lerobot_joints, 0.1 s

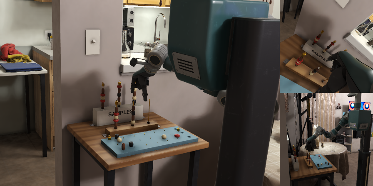R joints 31 23 -37 106 12 -84 40, 575 -75 182, 5 -1 -100, 100 1 5, 68, tips 15 -9 123, 15 104 124, 7 43 75, -10 40 66, -22 39 60. Torso joints 837. Base. Camera -636 640 574, 83 -49 -26, -50 -86 5
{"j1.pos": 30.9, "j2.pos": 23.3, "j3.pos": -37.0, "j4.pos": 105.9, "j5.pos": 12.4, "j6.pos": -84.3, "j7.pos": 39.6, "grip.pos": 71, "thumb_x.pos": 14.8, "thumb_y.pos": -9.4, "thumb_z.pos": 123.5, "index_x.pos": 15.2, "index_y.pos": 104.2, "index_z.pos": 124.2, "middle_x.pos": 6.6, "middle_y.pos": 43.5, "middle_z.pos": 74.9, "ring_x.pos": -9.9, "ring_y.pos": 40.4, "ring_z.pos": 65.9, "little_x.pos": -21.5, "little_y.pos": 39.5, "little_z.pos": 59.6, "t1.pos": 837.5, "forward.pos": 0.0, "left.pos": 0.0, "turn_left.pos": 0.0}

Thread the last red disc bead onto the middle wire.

{"j1.pos": 25.6, "j2.pos": 27.4, "j3.pos": -36.3, "j4.pos": 111.2, "j5.pos": 12.1, "j6.pos": -82.9, "j7.pos": 41.0, "grip.pos": 51, "thumb_x.pos": 14.8, "thumb_y.pos": 5.5, "thumb_z.pos": 121.4, "index_x.pos": 15.2, "index_y.pos": 93.2, "index_z.pos": 125.2, "middle_x.pos": 6.6, "middle_y.pos": 43.4, "middle_z.pos": 74.8, "ring_x.pos": -10.0, "ring_y.pos": 40.7, "ring_z.pos": 65.7, "little_x.pos": -20.8, "little_y.pos": 39.5, "little_z.pos": 58.9, "t1.pos": 837.4, "forward.pos": 0.0, "left.pos": -0.1, "turn_left.pos": 0.0}
